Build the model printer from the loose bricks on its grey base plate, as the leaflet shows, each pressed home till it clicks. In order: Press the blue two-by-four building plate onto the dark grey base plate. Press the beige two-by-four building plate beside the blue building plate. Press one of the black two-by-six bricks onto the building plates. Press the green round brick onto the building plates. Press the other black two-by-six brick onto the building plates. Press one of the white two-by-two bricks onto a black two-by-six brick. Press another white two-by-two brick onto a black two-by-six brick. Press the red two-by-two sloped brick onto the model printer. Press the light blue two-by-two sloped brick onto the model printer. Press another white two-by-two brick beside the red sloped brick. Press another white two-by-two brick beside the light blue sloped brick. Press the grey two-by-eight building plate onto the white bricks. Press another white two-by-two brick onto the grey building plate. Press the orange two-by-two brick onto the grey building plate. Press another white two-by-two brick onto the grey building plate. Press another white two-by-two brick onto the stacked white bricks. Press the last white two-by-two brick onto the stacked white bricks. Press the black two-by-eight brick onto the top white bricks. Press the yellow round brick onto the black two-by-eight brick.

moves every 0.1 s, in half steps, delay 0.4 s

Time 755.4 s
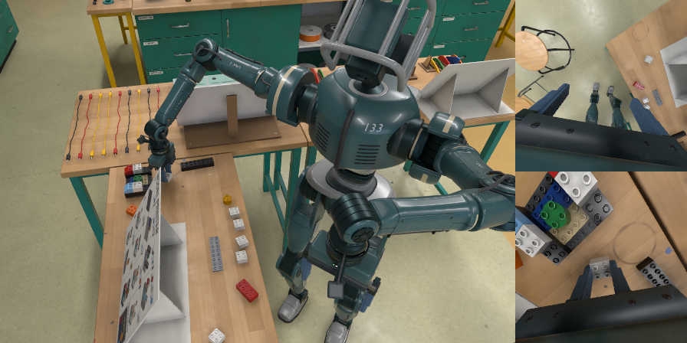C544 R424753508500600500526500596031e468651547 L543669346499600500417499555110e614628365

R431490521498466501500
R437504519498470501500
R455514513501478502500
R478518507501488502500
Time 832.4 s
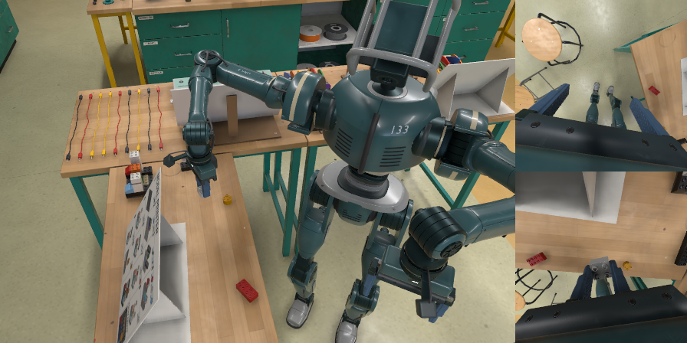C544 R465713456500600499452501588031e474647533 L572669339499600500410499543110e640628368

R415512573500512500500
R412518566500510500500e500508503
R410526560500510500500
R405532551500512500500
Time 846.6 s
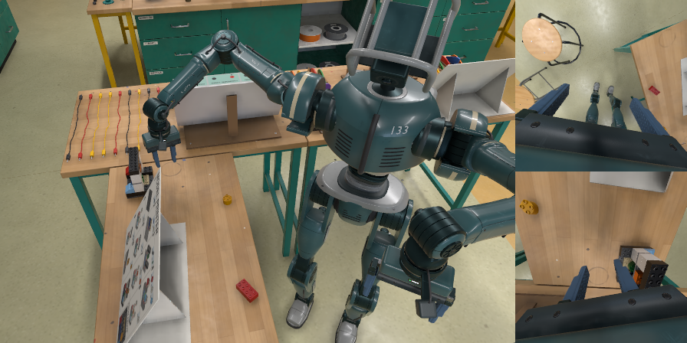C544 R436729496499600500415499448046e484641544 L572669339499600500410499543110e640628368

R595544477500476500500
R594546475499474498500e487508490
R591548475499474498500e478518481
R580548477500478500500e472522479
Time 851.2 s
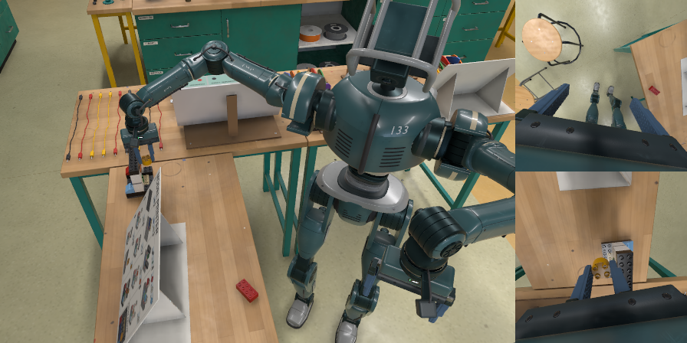C544 R412722495500600499405500469030e475648535 L572669339499600500410499543110e640628368

hold
hold
hold
R499504498503500500500
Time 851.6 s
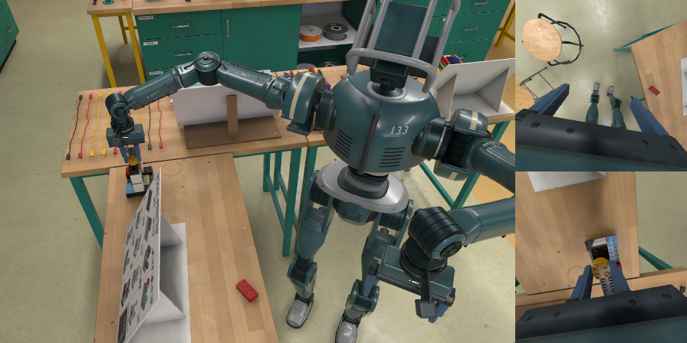C544 R402725497500600499403500477030e470653528 L572669339499600500410499543110e640628368

R498506497
R498506497
R499504498
R501502502
R502502503
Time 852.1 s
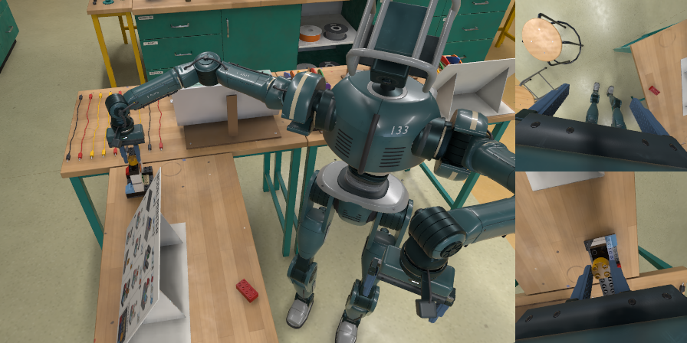C544 R402725498500600500403500477030e469653527 L572669339499600500410499543110e640628368

R498502504
R496502501
R496510498
R500518497
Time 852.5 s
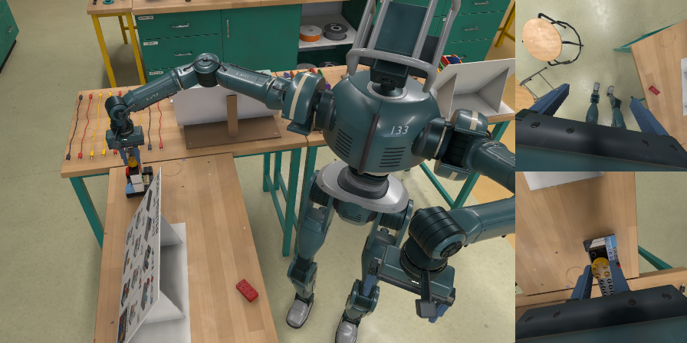C544 R402726497500600501403500477030e469654527 L572669339499600500410499543110e640628368

R502524499
R502526499
R502524499502500499500
hold
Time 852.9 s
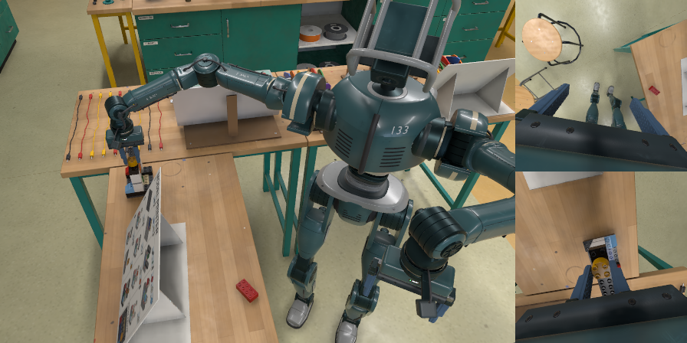C544 R401726497500600501403500477030e469654526 L572669339499600500410499543110e640628368

R502512499
R502500499
R502498499
hold
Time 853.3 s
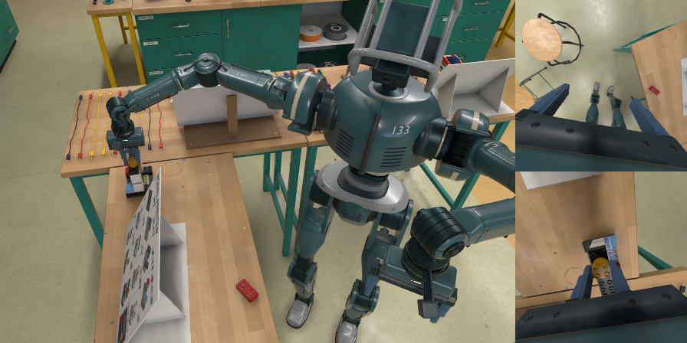C544 R401727497498600501403499478031e469654526 L572669339499600500410499543110e640628368

hold
hold
hold
R500498500500500500510
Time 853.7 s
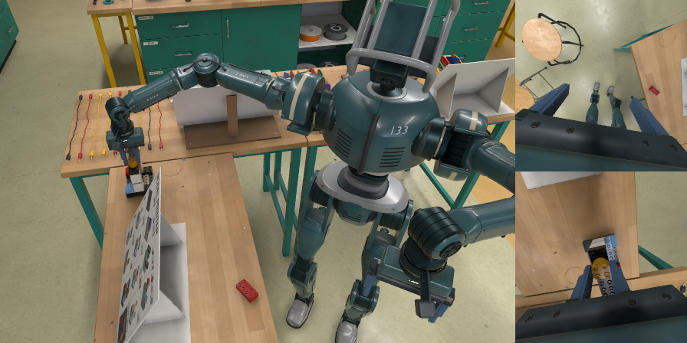C544 R401727497499600501403500478030e469654527 L572669339499600500410499543110e640628368

hold
hold
hold
R500498500
R500486500
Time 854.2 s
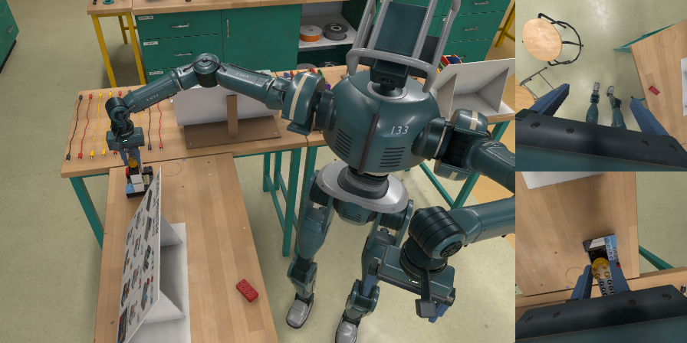C544 R402727497500600501403500477032e469654526 L572669339499600500410499543110e640628368

R503468500
R514442499
R530424500e520484533
R558428497
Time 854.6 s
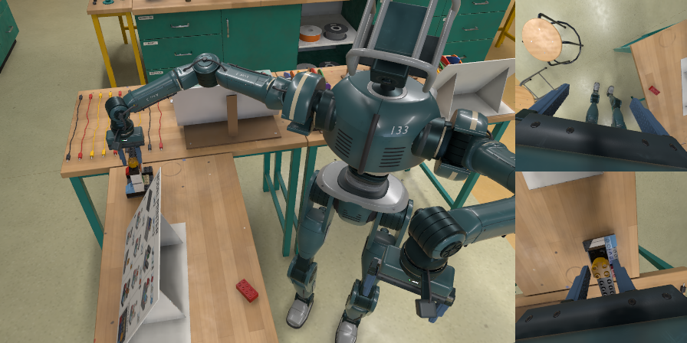C544 R402726497500600501403500477040e469654526 L572669339499600500410499543110e640628368

R582444496500500500525
R596458495
R594468495
R571478495
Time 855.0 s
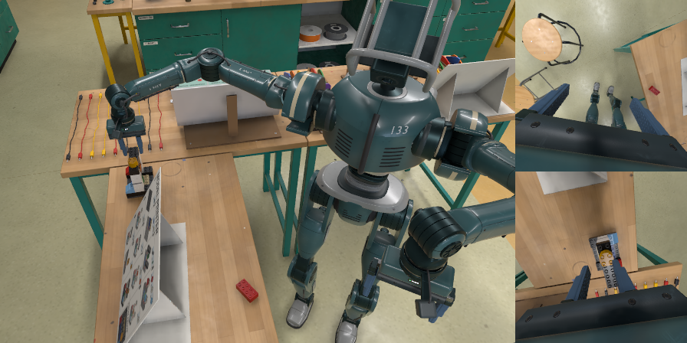C544 R408712497499600501403499478040e474650534 L572669339499600500410499543110e640628368

R546486495
R523494498
hold
hold
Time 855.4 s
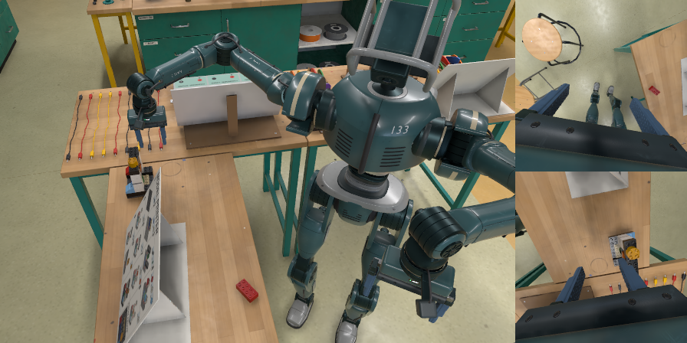C544 R425705496499600501403499477065e482644542 L572669339499600500410499543110e640628368

hold
hold
hold
hold
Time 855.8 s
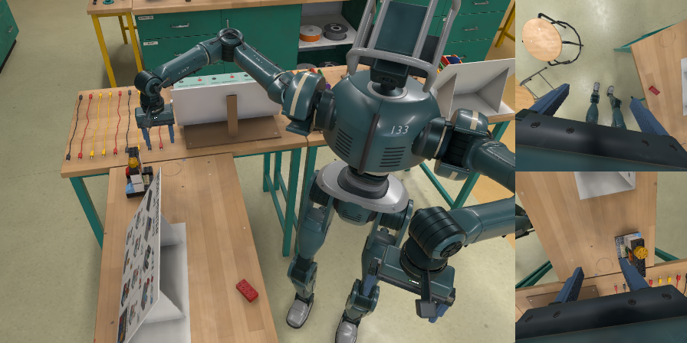C544 R429704496499600501403500478065e486642545 L572669339499600500410499543110e640628368

hold
hold
hold
hold
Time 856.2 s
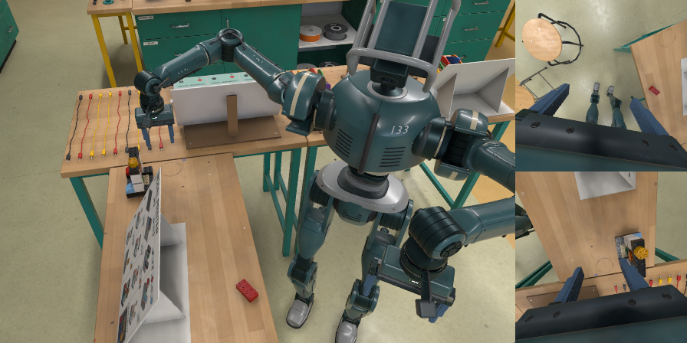C544 R429704496500600501403500478065e485642545 L572669339499600500410499543110e640628368

hold
hold
hold
hold
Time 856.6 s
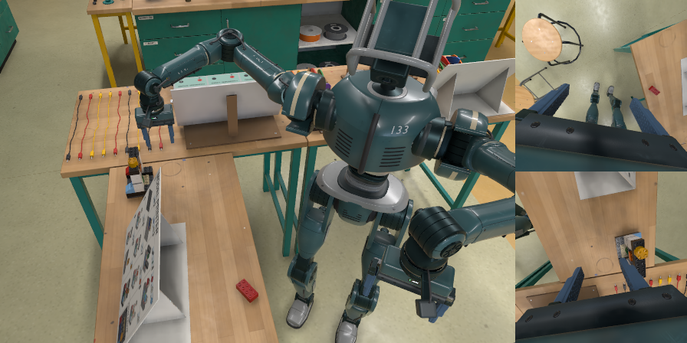C544 R429704496500600501403500478065e485642545 L572669339499600500410499543110e640628368

done
